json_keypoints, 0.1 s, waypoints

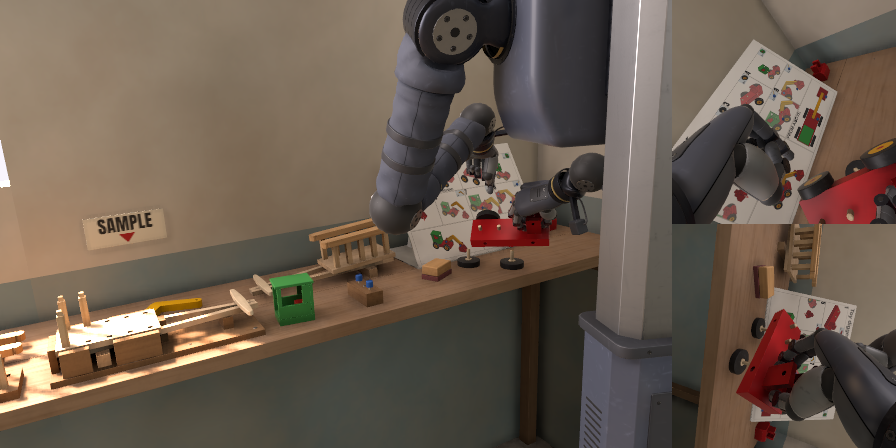R 385 -59 130, 68 -36 -64, 46 89 -1, 24, tips 14 27 124, 24 65 125, 5 66 126, -10 43 56, -22 42 51. L 500 -1 192, 16 -7 -98, -90 41 -17, 0, tips 21 -44 80, 17 -48 125, 6 -43 75, -10 -40 66, -22 -39 60. Base. Camera -732 455 443, 97 -6 -24, -8 -99 -7
{"right": {"points": [302.7, -16.5, 206.7, 374.6, -78.9, 130.4, 394.5, -39.9, 129.9], "thumb": [14.3, 26.6, 124.1], "index": [24.2, 65.0, 125.3], "middle": [5.1, 65.6, 126.1], "ring": [-10.1, 42.7, 55.8], "little": [-21.6, 41.6, 51.2]}, "left": {"points": [480.7, 7.9, 310.5, 490.8, 3.3, 190.6, 508.7, -4.8, 194.0], "thumb": [20.9, -44.0, 80.2], "index": [17.1, -48.1, 124.5], "middle": [5.7, -43.4, 74.8], "ring": [-10.2, -40.0, 65.9], "little": [-22.4, -38.9, 59.9]}, "base": [0.0, 0.0, 0.000]}

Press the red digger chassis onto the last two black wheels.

{"right": {"points": [300.3, -8.2, 187.8, 384.8, -69.7, 127.1, 397.9, -43.8, 126.0], "thumb": [19.8, 61.0, 110.1], "index": [21.2, 47.9, 119.3], "middle": [5.6, 47.6, 118.1], "ring": [-10.2, 42.7, 55.6], "little": [-21.1, 41.5, 51.1]}, "left": {"points": [480.3, 7.3, 310.5, 490.5, 2.6, 190.6, 508.4, -5.6, 194.1], "thumb": [22.4, -45.1, 81.1], "index": [16.7, -47.9, 125.0], "middle": [5.7, -43.4, 74.7], "ring": [-10.3, -40.0, 65.8], "little": [-22.2, -38.9, 60.6]}}
